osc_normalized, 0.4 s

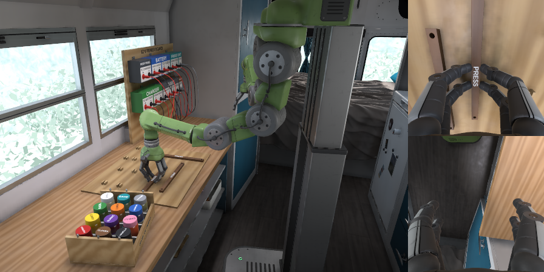R 151 -595 169, 0 0 -100, 100 2 0, 126, tips 18 -74 147, 18 74 147, -18 74 147, -18 -74 147. L 527 24 23, 0 0 -100, 99 -13 0, 11, tips 18 13 146, 18 -14 146, -18 -14 146, -18 13 146. Base. Camera 169 1059 634, 13 -92 -37, -99 -14 0

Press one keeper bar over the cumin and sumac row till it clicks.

[0.000, 0.000, 0.000, 0.000, 0.000, 0.000, -1.00, 0.000, 0.000, 0.000, 0.000, 0.000, 0.000, 0.000, 0.000, 0.000, 0.000, 0.000, 0.000, 0.002, 0.059, 0.274, 0.000, 0.000, 0.013, 1.00, 0.000, 0.000, 0.000, 0.000, 0.000, 0.000, 0.000, 0.000, 0.000, 0.000, 0.000, 0.000, 0.000, 0.000, 0.000]
